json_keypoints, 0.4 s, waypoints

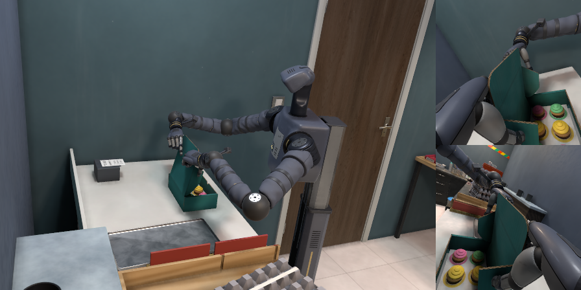R 528 -149 199, -22 46 -86, 13 89 45, 49, tips 16 2 125, 15 90 126, 6 43 74, -10 40 66, -21 39 60. L 481 -3 198, 10 -51 -85, -63 63 -45, 50, tips 16 -2 124, 15 -90 125, 7 -44 74, -10 -40 66, -22 -39 60. Base. Camera 567 1614 932, -11 -93 -36, -99 8 10
{"right": {"points": [554.8, -204.8, 302.0, 523.5, -179.7, 183.7, 532.8, -118.3, 214.6], "thumb": [16.0, 2.4, 124.6], "index": [15.1, 90.2, 125.5], "middle": [6.0, 43.2, 74.3], "ring": [-9.7, 40.1, 66.2], "little": [-20.8, 39.3, 59.7]}, "left": {"points": [468.8, 58.7, 300.9, 458.5, 19.4, 182.8, 502.5, -24.5, 214.1], "thumb": [16.2, -2.4, 124.1], "index": [15.1, -90.3, 125.3], "middle": [6.6, -43.6, 74.1], "ring": [-10.3, -40.0, 66.2], "little": [-21.5, -39.2, 60.0]}, "base": [0.0, 0.0, 0.000]}

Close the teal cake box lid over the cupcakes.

{"right": {"points": [500.4, -223.3, 277.9, 497.4, -186.4, 159.1, 498.1, -131.0, 194.5], "thumb": [14.0, 5.4, 124.6], "index": [15.1, 90.0, 125.6], "middle": [6.0, 43.2, 74.4], "ring": [-9.8, 40.9, 66.2], "little": [-20.6, 39.3, 59.7]}, "left": {"points": [413.6, 41.2, 278.1, 432.5, 10.0, 159.0, 466.8, -34.7, 194.8], "thumb": [15.0, -4.9, 124.3], "index": [15.2, -90.6, 125.2], "middle": [5.5, -43.7, 74.2], "ring": [-10.3, -39.8, 66.7], "little": [-21.1, -39.1, 60.4]}, "base": [-0.1, 0.0, -0.001]}
